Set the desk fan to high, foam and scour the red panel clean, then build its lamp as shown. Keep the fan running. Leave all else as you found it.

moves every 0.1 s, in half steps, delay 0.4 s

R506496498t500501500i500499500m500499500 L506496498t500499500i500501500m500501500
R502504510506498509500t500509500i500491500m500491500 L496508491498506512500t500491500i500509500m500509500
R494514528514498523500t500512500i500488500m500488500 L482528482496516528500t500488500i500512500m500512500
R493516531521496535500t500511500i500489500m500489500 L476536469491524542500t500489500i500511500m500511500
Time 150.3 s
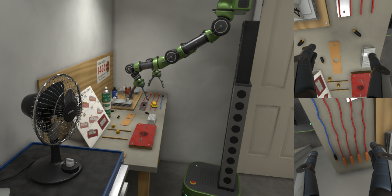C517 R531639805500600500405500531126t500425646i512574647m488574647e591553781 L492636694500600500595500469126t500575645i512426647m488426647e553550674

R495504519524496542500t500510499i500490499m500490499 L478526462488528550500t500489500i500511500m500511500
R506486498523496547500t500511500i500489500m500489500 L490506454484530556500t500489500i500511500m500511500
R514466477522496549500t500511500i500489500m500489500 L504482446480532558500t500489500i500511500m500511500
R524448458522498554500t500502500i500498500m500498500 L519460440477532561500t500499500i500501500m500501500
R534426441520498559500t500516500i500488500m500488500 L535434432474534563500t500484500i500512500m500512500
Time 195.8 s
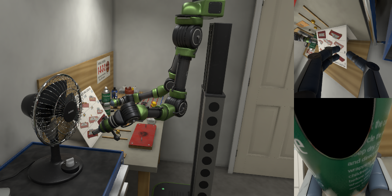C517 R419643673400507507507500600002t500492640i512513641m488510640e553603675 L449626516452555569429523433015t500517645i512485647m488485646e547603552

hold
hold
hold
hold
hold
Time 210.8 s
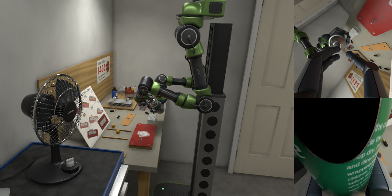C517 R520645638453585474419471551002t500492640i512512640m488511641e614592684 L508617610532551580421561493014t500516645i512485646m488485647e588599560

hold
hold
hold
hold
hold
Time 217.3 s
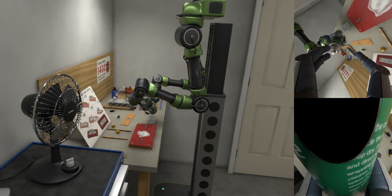C517 R501643645438573472432468566002t500492640i512512640m488512642e611595673 L495617595518551584424561480068t500543646i512459647m488459647e581601566

R369484547471532532500 L397522406498456500500
R367484548473534530500 L404520412498458502500
R367484548473534530500 L416520424498464502500
R366484546471534530500 L444512452498476502500
R368484545471532532500
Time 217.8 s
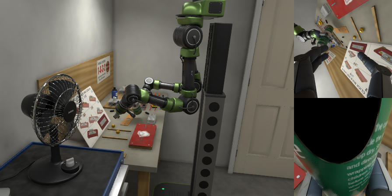C517 R474639655418552475456471585002t500492640i512512640m488512641e596600667 L472622576492551586433562458074t500546646i512456647m488455647e566604566

R368486544471532532500 L495500495500494500500
R370488543473532530500 L502498500500498500500
R389508535476528525500
R413530527481522518500
R452548513490514510500
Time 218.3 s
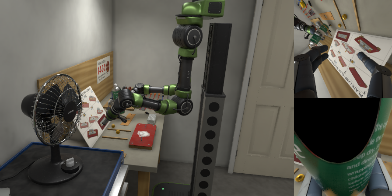C517 R440635667403523491488486598002t500492640i512512640m488512641e577604670 L455626562472551581444561443074t500546646i512455647m488455647e557604562

R480552504
R499538496
hold
L504498501
hold
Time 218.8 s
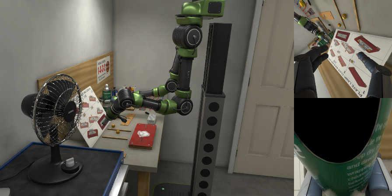C517 R419640675400507507507500600002t500492640i512512640m488512641e556603675 L455626562472551581445561443074t500546646i512455647m488455647e557604563

R502502500
hold
R504502499498500500500
hold
hold
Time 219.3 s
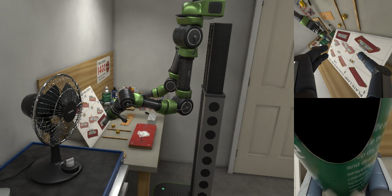C517 R419643675400507507507500600002t500492640i512512640m488512641e553603675 L455626562472551581445561443074t500546646i512455647m488455647e557604563

hold
hold
hold
hold
hold
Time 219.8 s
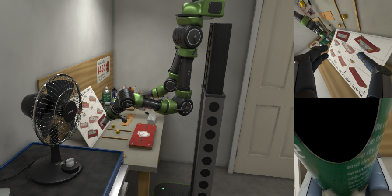C517 R419643675401508506506500600002t500492640i512512640m488512641e553603675 L455626562472551581445561443074t500546646i512455647m488455647e557604563

hold
hold
hold
hold
hold
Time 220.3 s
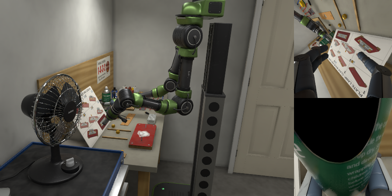C517 R419643675401508506506500600002t500492640i512512640m488512641e553603675 L455626562472551581445561443074t500546646i512455647m488455647e557604563

hold
hold
hold
hold
hold
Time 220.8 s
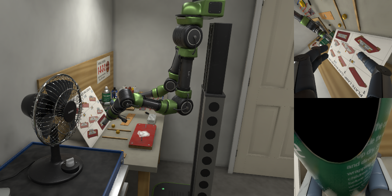C517 R419643675401508506506500600002t500492640i512512640m488512641e553603675 L455626562472551581445561443074t500546646i512455647m488455647e557604563

hold
hold
hold
hold
Rt500523486i500493498m500487495
